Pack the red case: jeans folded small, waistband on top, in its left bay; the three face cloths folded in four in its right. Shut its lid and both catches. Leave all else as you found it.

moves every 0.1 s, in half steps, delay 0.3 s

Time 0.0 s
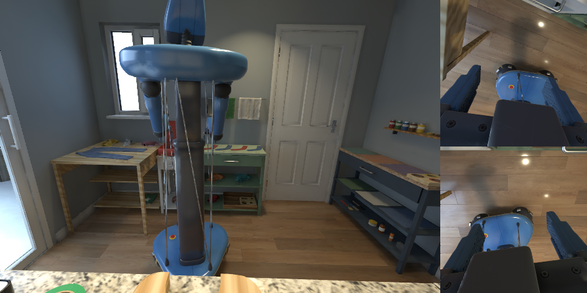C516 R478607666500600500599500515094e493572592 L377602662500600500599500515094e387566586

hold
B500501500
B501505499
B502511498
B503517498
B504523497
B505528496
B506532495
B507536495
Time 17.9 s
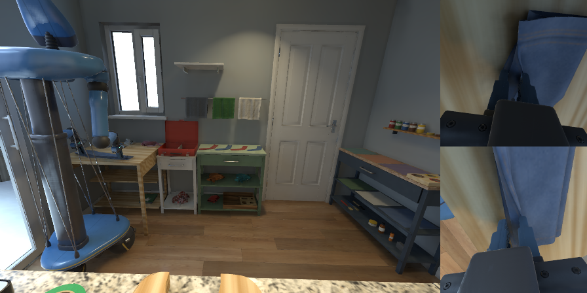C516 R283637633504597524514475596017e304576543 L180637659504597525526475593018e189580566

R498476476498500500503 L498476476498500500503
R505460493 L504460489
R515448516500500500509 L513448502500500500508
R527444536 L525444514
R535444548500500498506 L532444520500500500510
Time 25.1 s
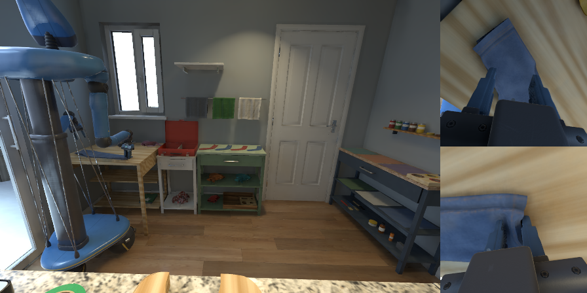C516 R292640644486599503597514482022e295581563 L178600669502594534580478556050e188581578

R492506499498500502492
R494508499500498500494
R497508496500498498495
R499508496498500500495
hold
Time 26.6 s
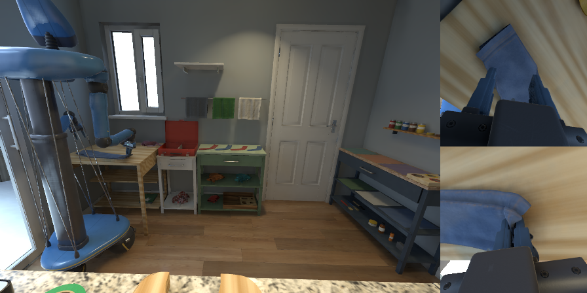C516 R295633645473596504595527485008e294581564 L178600669502594534580478556050e188581578

R550492505500494512500
R529496503
hold
R500500498500500500500
hold
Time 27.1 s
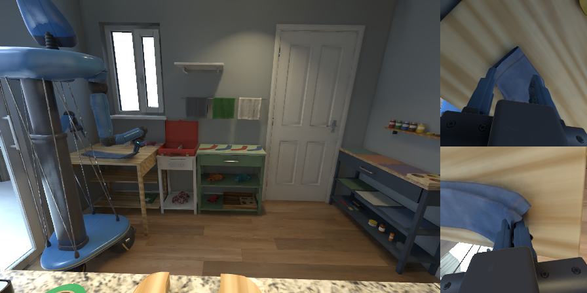C516 R310628647458591504590542492008e297581574 L178600669502594534580478556050e188581578

hold
hold
hold
R518500501
R539502503501498496500
R560504505501498492500
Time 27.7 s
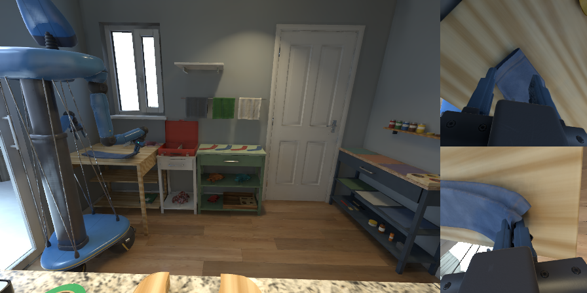C516 R310629646458591504590542492008e297581574 L178600669502594534580478556050e188581578

R574504507502498489500
R582504505502498489500
R582502505502498489500
R580502505500498490500
R580504503500498490500
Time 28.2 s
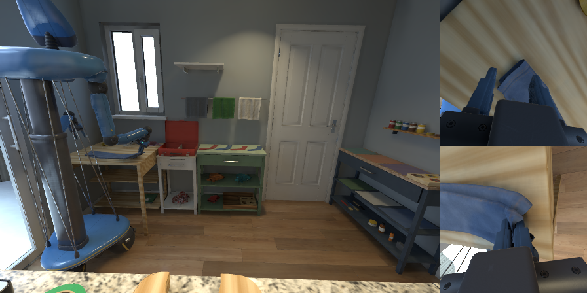C516 R322629647462593504592538493008e300580578 L178600669502594534580478556050e188581578

R582504503502498491500
R582504503502500491500
R582502503500500490500
R580502502500500490500
R580502502502500491500
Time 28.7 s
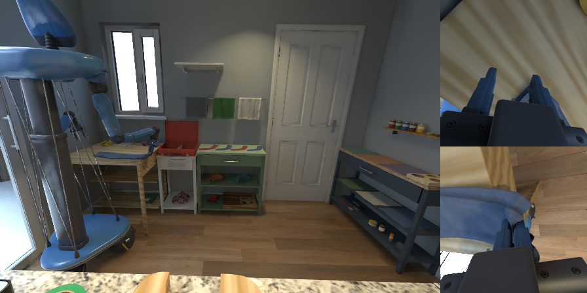C516 R347631648471595505595529495008e311578587 L178601669502594534580478556050e188581578

R578502502502500491500
R565502500501500492500
R549502499501500494500
R526500499
hold
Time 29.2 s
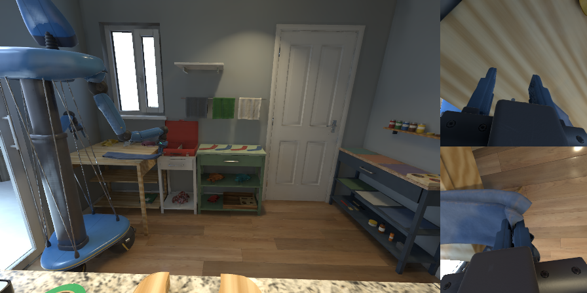C516 R368632648478597506597522495008e321574593 L178600669502594534580478556050e188581578

hold
hold
hold
hold
R494480501503500495500
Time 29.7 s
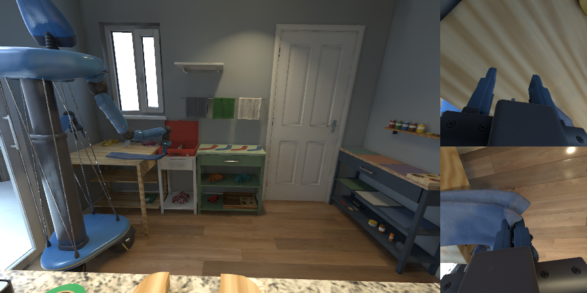C516 R373632648480598506598520495008e323573594 L178600669502594534580478556050e188581578

R486460501504500491500
R476444500506502487500
R465434500507502482500
R458434502507502482500
R454440502507500482500
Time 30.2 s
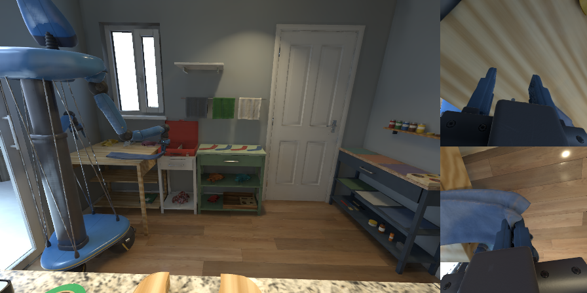C516 R370624649486599509599514495008e318576591 L179600669502594534580478556050e188581578

R449446501507500482500
R443448500507502482500
R437454501507502482500
R431462503507500482500
R429476503505500481500
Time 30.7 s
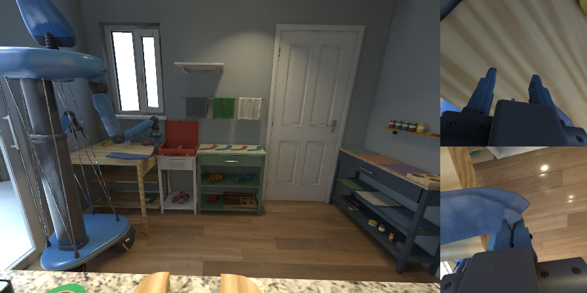C516 R357608649504599516600497494008e306579583 L178601669502594534580478556050e188581578

R429488501503502481500
R427496501502502479500
R425498504500502480500
R425502502498502480500
R427508501496502480500
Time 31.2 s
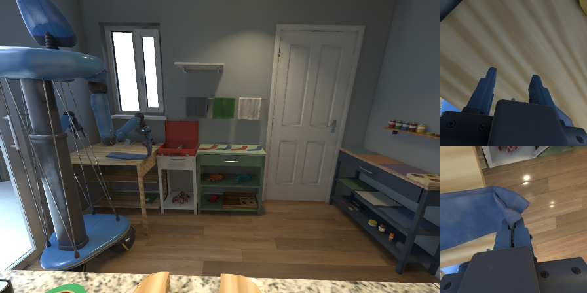C516 R338602650523595519597478492007e296581572 L178601669502594534580478556050e188581578

R431522503492502479500
R433536502490504479500
R440544503490504481500
R447550502488502482500
R455560500487504484500
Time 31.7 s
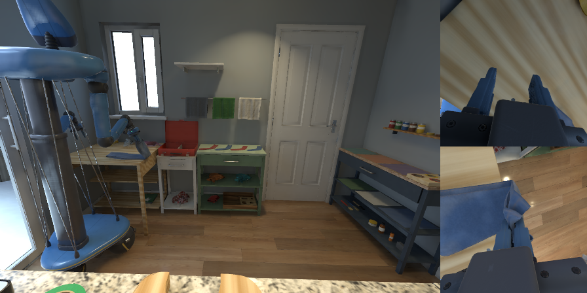C516 R318606651542590513591458491007e295581568 L178600669502594534580478556050e188581578

R462568501487504484500
R472570501488504488500
R480570500490502492500
R488560500493502493500
R494546499493502497500
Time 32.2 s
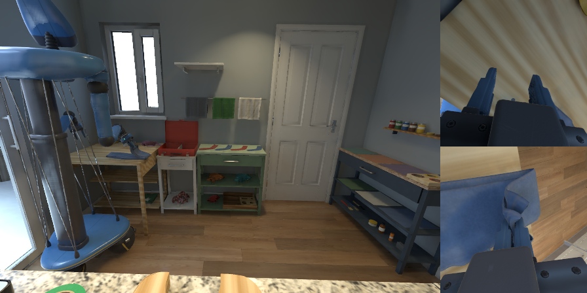C516 R306623651556583501583444494007e294581574 L178600669502594534580478556050e188581578

R498524498
R500508500
hold
hold
R500500498500500502515
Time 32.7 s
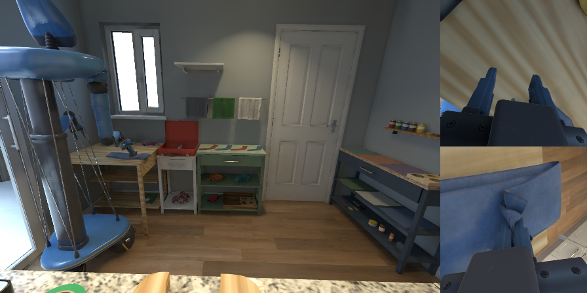C516 R304634651559581497581441495007e293581577 L178601669502594534580478556050e188581578

R500500498501500504500
R500500500500500512500
R500500500500500522500
R496502501501500528500
R488504502501500528500
R480504502501500526500
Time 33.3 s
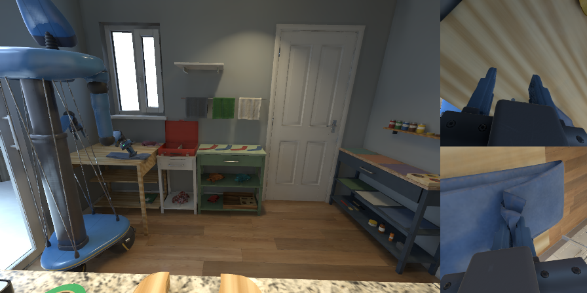C516 R304634651552585497585447495022e294581575 L178601669502594534580478556050e188581578

R476504500501500526500
R469504500503500526500
R467502500502500522500
R464500503501500516500
R462498503500500512500
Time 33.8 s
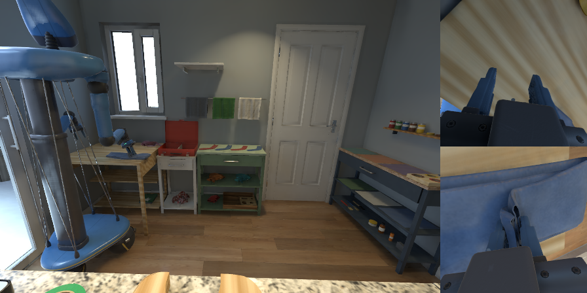C516 R300635652529596498596471494022e295581573 L178601669502594534580478556050e188581578

R458494502
R454488502500500502505
R448478506500498502500
R439468511500496502513
R426462516498494502500
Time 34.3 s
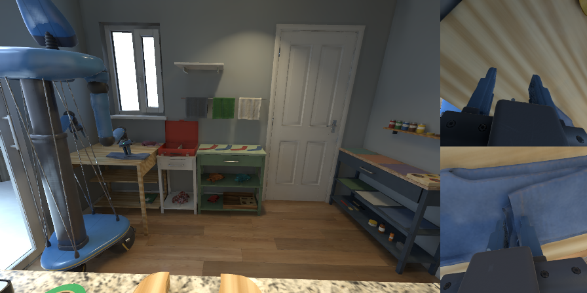C516 R289634652518598499598482494022e294581575 L178600669502594534580478556050e188581578

R413460516499492504513
R408464517501492504500
R406470519501492504508
R408476519499492504500
R412482516499494504505
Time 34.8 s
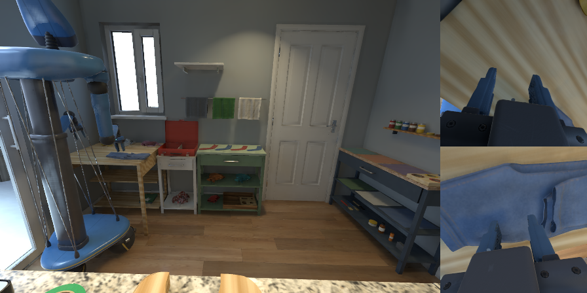C516 R269625656515599500599485499042e289580584 L178600669502594534580478556050e188581578

R425490514499494504500
R443494511
R469496506500498502500
R490498502
hold
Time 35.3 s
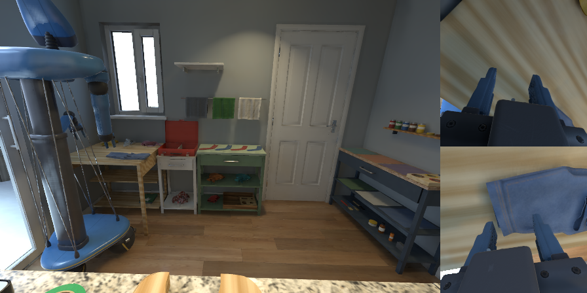C516 R246620661513599500599487506055e280576595 L178601669502594534580478556050e188581578

hold
hold
R504514501
R511530502500502500500
R513544502500504502500
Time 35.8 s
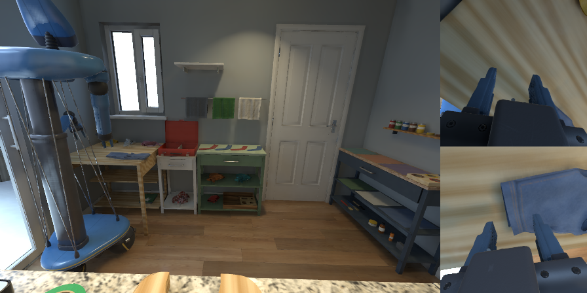C516 R244620661512599501599488506055e280576595 L178600669502594534580478556050e188581578

R513552502500506502500
R511556502500506502500
R506556501500504502500
R502548500
R500534500
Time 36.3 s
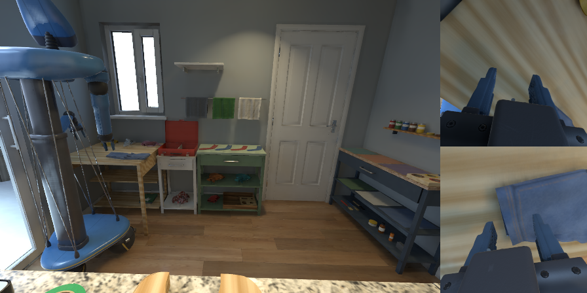C516 R246631662511599500599489503055e281577593 L178600669502594534580478556050e188581578

R500518500
hold
hold
hold
hold
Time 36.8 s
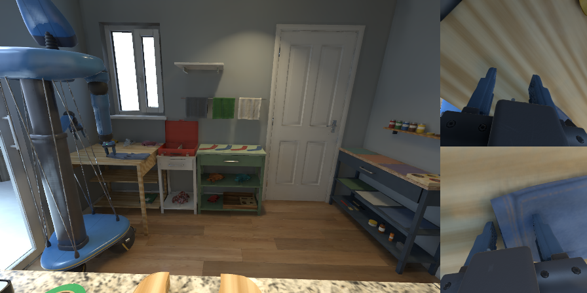C516 R247640662511599500599489502055e282577593 L178600669502594534580478556050e188581578

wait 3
R504502499500502498492
R508502499499502496484
R510502500501500494500
R512502500501500494476
R512502500499500494500
R510502500499500494490
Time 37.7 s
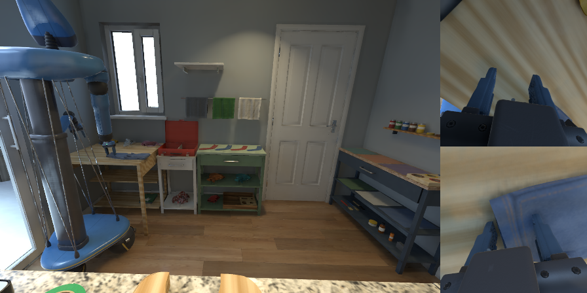C516 R248640662512599500599488501040e282577593 L178601669502594534580478556050e188581578

R510502500501500494490
R508502499501500496490
R510504498499500494490
R510506498499500494493
R510504500499500496493
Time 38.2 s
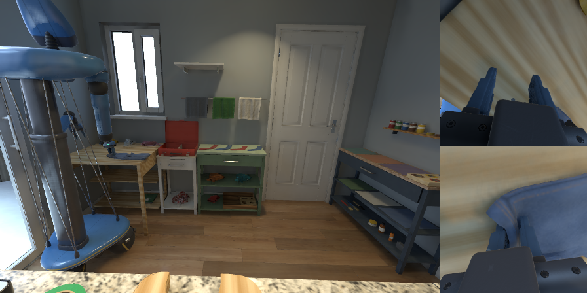C516 R250640662518598501598482501013e282577593 L178600669502594534580478556050e188581578

R510504498500500498495
R508506499500500498495
R504506499498500498495
hold
R504506499500500500500
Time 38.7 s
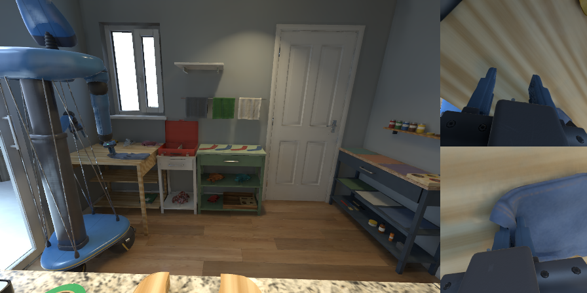C516 R252640662521598501598479501010e281577593 L178601669502594534580478556050e188581578

hold
hold
R506484497500500502500
R508462497501500504500
R514440499503500508500
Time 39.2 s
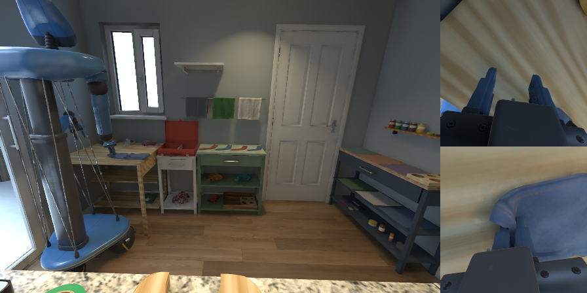C516 R252640662521598501598479501010e281577594 L178600669502594534580478556050e188581578

R522424498506498509500
R529422495508498511500
R536428495510500512500
R546434494511502514500
R556438494513502516500
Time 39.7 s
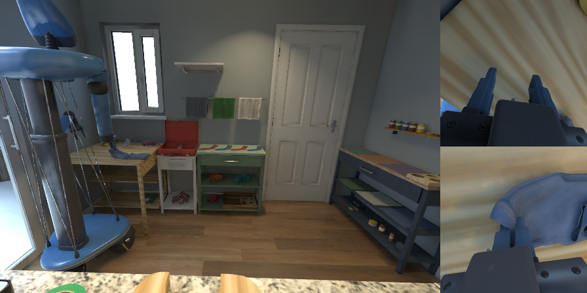C516 R257623661513599505599487501010e286579588 L178600669502594534580478556050e188581578

R564450492513500518500
R568462492512500518500
R572470493512502520500
R576476492510502521500
R578486492508500521500
